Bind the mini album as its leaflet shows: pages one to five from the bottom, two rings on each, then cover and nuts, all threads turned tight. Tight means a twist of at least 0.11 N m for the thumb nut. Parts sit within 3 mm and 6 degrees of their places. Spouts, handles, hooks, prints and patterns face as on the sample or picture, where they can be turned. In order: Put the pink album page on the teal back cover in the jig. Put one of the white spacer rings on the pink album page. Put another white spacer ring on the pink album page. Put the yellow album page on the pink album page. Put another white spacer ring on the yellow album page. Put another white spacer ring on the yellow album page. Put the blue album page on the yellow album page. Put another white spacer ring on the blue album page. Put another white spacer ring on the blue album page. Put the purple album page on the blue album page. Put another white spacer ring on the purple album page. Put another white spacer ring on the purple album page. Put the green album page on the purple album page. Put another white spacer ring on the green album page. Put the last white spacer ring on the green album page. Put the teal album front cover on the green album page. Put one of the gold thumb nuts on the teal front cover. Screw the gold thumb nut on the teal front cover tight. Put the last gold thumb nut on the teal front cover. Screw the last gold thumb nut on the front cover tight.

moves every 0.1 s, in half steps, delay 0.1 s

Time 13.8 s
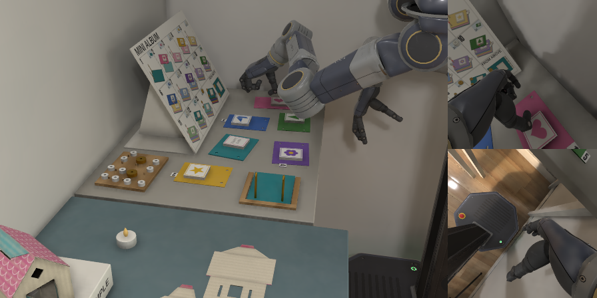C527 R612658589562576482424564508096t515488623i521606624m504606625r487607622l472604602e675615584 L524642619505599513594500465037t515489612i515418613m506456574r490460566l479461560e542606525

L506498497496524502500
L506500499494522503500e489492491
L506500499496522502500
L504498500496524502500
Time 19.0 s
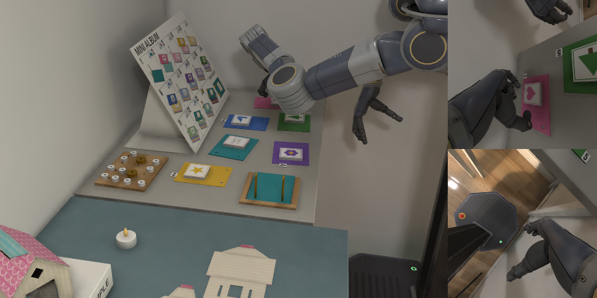C527 R612658589562576482424564508096t515488623i521606624m504606625r487607622l472604602e675615584 L536642617485594531409500458037t515489612i515418613m506456574r490460566l479461560e536599520

L504500498500524500500
L506498497500524500500
L506498497500522500500
L504500498500522500500
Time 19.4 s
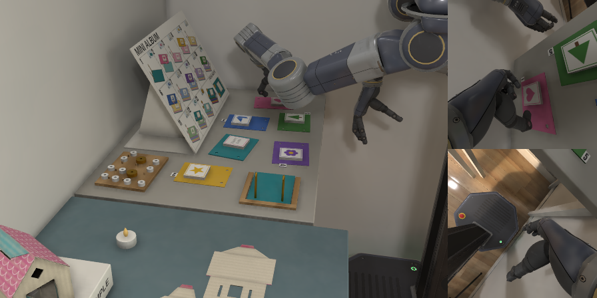C527 R612658589562576482424564508096t515488623i521606624m504606625r487607622l472604602e675615584 L537642617491594533403500474037t515489612i515418613m506456574r490460566l479461560e536597524

L503500496500524500500
L504498498500524500500
L506498497500524500500
L504498498500522500500
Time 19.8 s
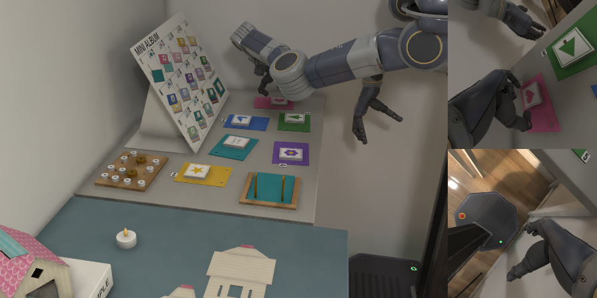C527 R612658589562576482424564508096t515488623i521606624m504606625r487607622l472604602e675615584 L538642616498594535400500492037t515489612i515418613m506456574r490460566l479461560e538594530

L504498498500520502500
L504500498500518502500
L504500498500514500500
L504498498500510500500
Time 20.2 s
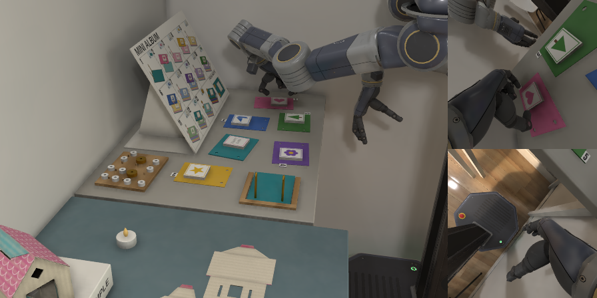C527 R612658589562576482424564508096t515488623i521606624m504606625r487607622l472604602e675615584 L538642616502594535400500507037t515489612i515418613m506456574r490460566l479461560e540591535

L502498498500506500500
hold
hold
L502508498
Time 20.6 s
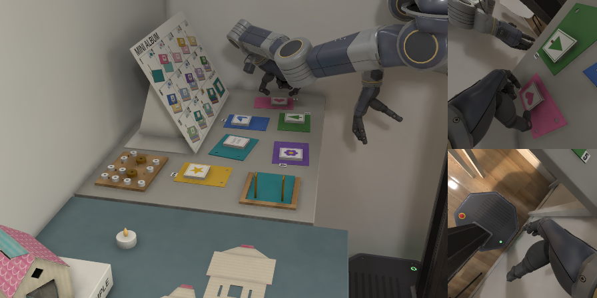C527 R612658589562576482424564508096t515488623i521606624m504606625r487607622l472604602e675615584 L539642616504594535401500511037t515489612i515418613m506456574r490460566l479461560e540590536

L502516498
L502518498
L502516498
L502516498
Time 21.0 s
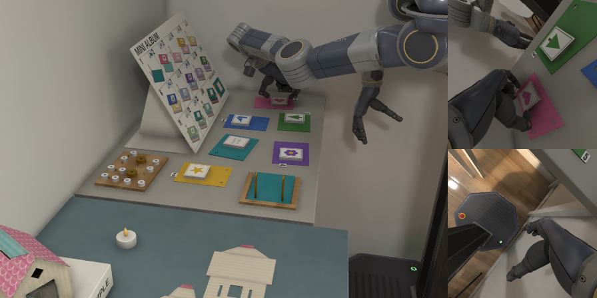C527 R612658589562576482424564508096t515488623i521606624m504606625r487607622l472604602e675615584 L539645616504594535401500511037t515489612i515418613m506456574r490460566l479461560e541592537

L502514498
L502512498
L502514498
L502514498t501500501i500500501
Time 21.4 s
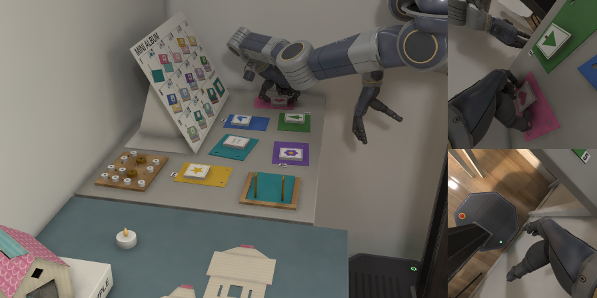C527 R612658588562576482424564508096t515488623i521606624m504606625r487607622l472604602e675615584 L539647616504594535401500511037t514489612i515418612m506456574r490460566l479461560e542592537

L502514498498500500500t502494495i501506495
hold
hold
Lt501499499i500502499
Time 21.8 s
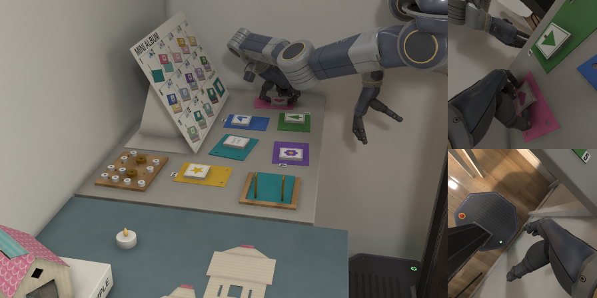C527 R612658589562576482424564508096t515488623i521606624m504606625r487607622l472604602e675615584 L539648616504594534401500511030t515484607i516421608m506456574r490460566l479461560e542592538

Lt500498500i500503500l500499499
Lt501496500i501506500m500500497r500499498l500500498
Lt501493499i501508499r500500497l501500497
Lm500500497r500500497l501500497
Lt501491498i501508498m500500497r500500497
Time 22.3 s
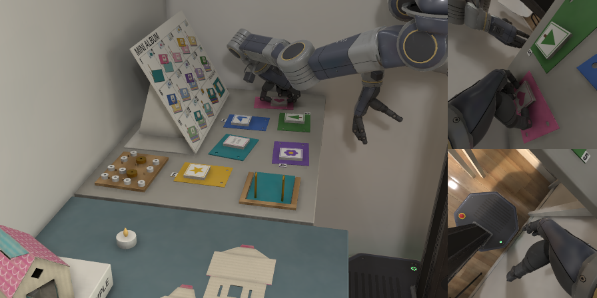C527 R612658589562576482424564508096t515488623i521606624m504606625r487607622l472604602e675615584 L539649616504594534401500511029t515483607i516423607m506456571r490460563l479461557e542592538

Lm500500497r500500497l501500497
hold
Lm500500497r500500497l500500498
Lm500500497l500500498
L501496496e494494497
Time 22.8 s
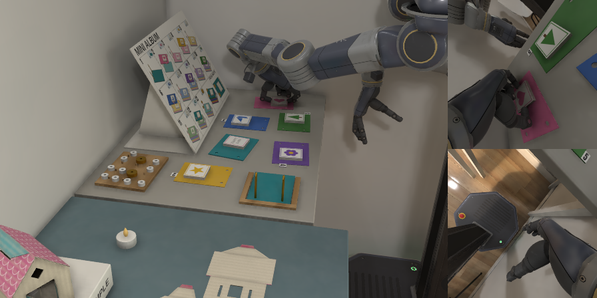C527 R612658589562576482424564508096t515488623i521606624m504606625r487607622l472604602e675615584 L539649616504594534401500511028t515482607i516423607m506456567r490460559l479461554e542592538

L501482496m500500497r500499498l500499498
L497460494
L497438488500496500500
L488434469500488500500t501493498m500499499r499499499l500499499
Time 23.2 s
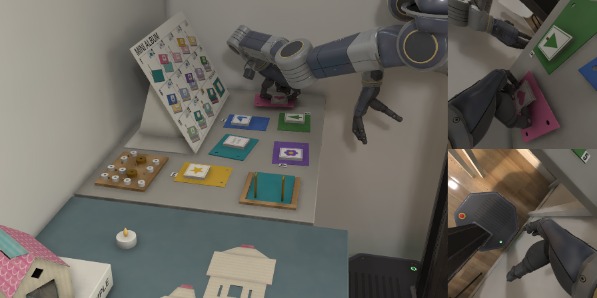C527 R612658589562576482424564508096t515488623i521606624m504606625r487607622l472604602e675615584 L538643615504594534401500510028t516482607i516422607m506456564r490459557l479460552e539590534

L476448438500478500500
L467468415500470500500e458528388
L462484406500468500500r500498499l500499499e471532381
L462492404500466500500e486534385
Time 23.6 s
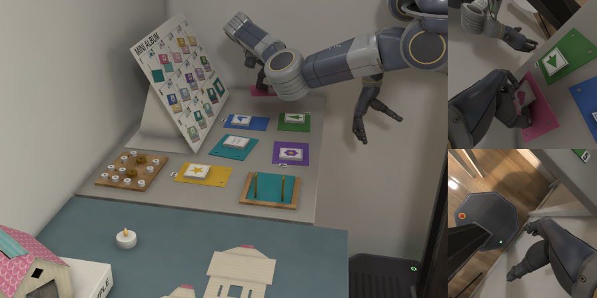C527 R612658589562576482424564508096t515488623i521606624m504606625r487607622l472604602e675616584 L532633601497594534400500492028t516482607i516422607m506455563r490458557l478459551e531596512

L462492404500466500500e498532389
L462492404500466500500e507528396
L462494404500464500500e516526401
L464494404500464498500e525526406
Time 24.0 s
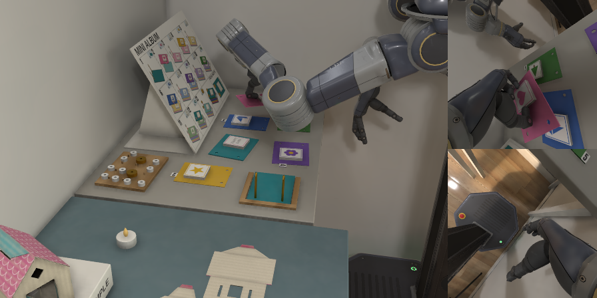C527 R612658588562576482424564508096t515488623i521606624m504606625r487607622l472604602e675615584 L523632580488594533406499466028t516482607i516422607m506455563r490457556l478458550e533602488

L470492403500464498500e531524411
L478492402500466500500e540526414
L485494399498466500500e548526417
L493494398498464500500e557526420
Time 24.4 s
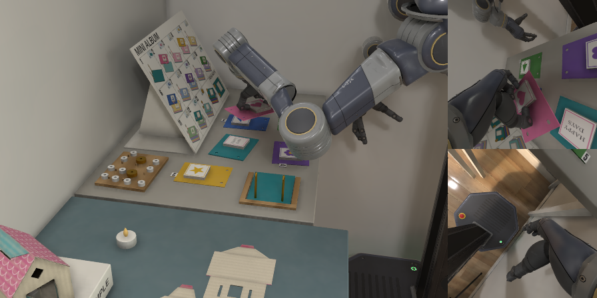C527 R612658588562576482424564508096t515488623i521606624m504606625r487607622l472604602e675615584 L516630558480594529419500442028t516482607i516422607m506455563r490457556l478458550e542608469

L501494397498464500500e565528425
L510492398500466500500t499493498e572528435
L513492398500466500500e579528442
L515494397498466498500e583526451
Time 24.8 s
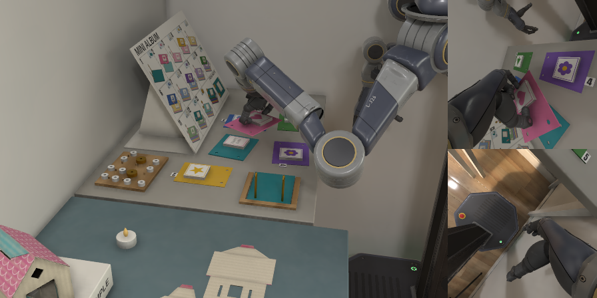C527 R612658588562576482424564508096t515488623i521606624m504606625r487607622l472604602e675616584 L516629535473594522438500422028t516482607i516422607m506455563r490457556l478458550e558615454

L516494399498466498500e584522459
L516492399498466500500e583520468
L516494399498466500500e582520476
L516494405500468500500e575516485
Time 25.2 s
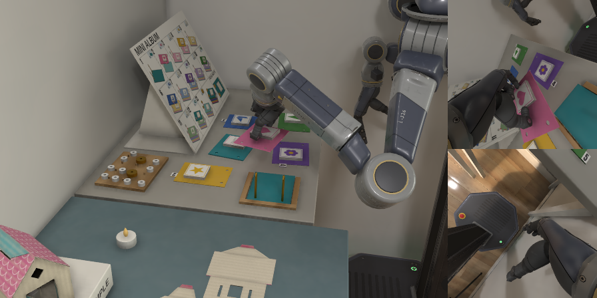C527 R612658588562576482424564508096t515488623i521606624m504606625r487607622l472604602e675616584 L519628512468594514460500408028t516482607i516422607m506455563r490457556l478458550e577620446

L514494416500472498500e563510490
L510502436498478498500e548508496
L506514465498488500500
L503516490
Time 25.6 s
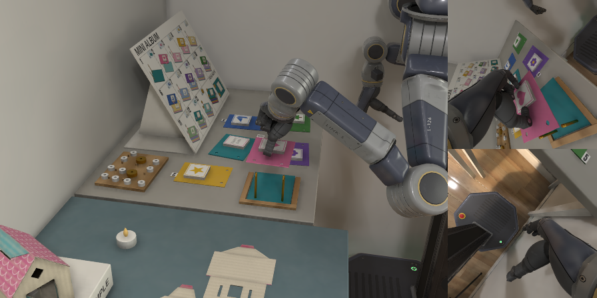C527 R612658588562576482424564509096t515488623i521606624m504606625r487607622l472604602e675616584 L522628495466594507479500402028t516482607i516422607m506455563r490457556l478458550e588623446

L502508498
hold
L500500502
hold
